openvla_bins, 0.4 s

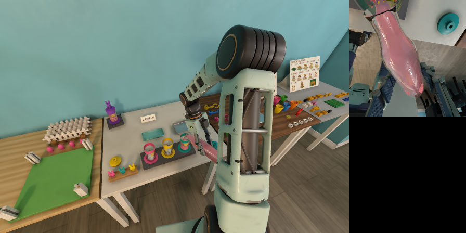R 159 158 705, 34 87 35, 68 -49 55, 58. Base. Camera 740, 0 -75 -66

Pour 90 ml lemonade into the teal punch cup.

128 132 132 137 120 136 83 128 128 128
